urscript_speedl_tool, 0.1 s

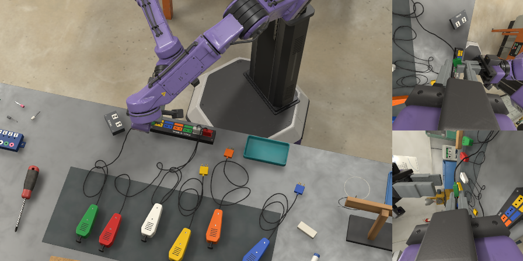R -147 1617 956, -18 27 -95, -23 92 31, 9. L -176 1566 928, -8 92 39, 25 -36 90, 35. Camera 1755, -2 87 49, 100 2 0

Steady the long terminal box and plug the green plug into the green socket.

speedl(in_tool([-0.040, 0.001, -0.014, 0.37, -0.03, -1.50]), a=5) # right
rq_move(254) # right
speedl(in_tool([-0.056, 0.026, -0.005, -0.46, -0.15, 1.68]), a=5) # left
rq_move(161) # left
